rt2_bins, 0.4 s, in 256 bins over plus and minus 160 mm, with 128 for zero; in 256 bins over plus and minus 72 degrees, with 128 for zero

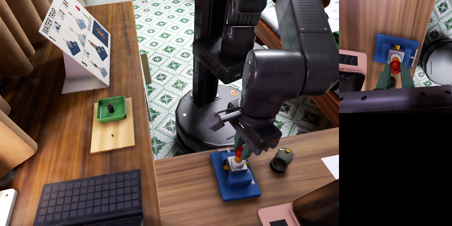R 553 -402 884, 0 0 -100, -100 6 0, 18. Camera 730 -655 1335, -61 26 -75, 45 89 -6

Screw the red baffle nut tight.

0 128 128 128 128 128 48 254
